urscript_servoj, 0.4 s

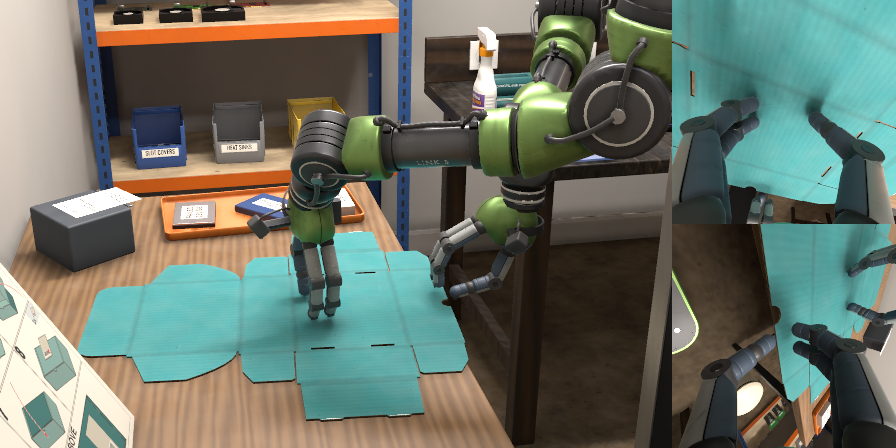R joints -64 -23 101 -2 -77 65, 275 -28 22, 67 -1 -74, 74 0 67, 18, tips 0 -18 145, 12 17 147, -12 17 147. L joints -23 4 78 34 -61 118, 466 -2 24, -1 2 -100, 27 -96 -2, 55, tips 0 36 146, 12 -35 147, -12 -35 147. Torso joints 781. Base. Camera 513 1135 596, -6 -92 -38, -100 8 -2
servoj([-1.1181, -0.3971, 1.7587, -0.0423, -1.3483, 1.1312]) # right
rq_move(219) # right
set_thumb([0.000, -0.018, 0.145]) # right
set_index([0.012, 0.017, 0.147]) # right
set_middle([-0.012, 0.017, 0.147]) # right
servoj([-0.4083, 0.0778, 1.3600, 0.5929, -1.0566, 2.0529]) # left
rq_move(145) # left
set_thumb([0.000, 0.036, 0.146]) # left
set_index([0.012, -0.035, 0.147]) # left
set_middle([-0.012, -0.035, 0.147]) # left
set_torso([0.781])
set_base([0.000, 0.000, 0.0000])

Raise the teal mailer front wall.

servoj([-1.1112, -0.3881, 1.7247, -0.0372, -1.3241, 1.1223]) # right
rq_move(218) # right
set_index([0.012, 0.017, 0.146]) # right
set_middle([-0.012, 0.017, 0.146]) # right
servoj([-0.4046, 0.0854, 1.3165, 0.6130, -1.0264, 2.0240]) # left
rq_move(144) # left
set_thumb([0.000, 0.036, 0.145]) # left
set_index([0.012, -0.036, 0.147]) # left
set_middle([-0.012, -0.036, 0.147]) # left
set_base([0.000, 0.000, -0.0001])
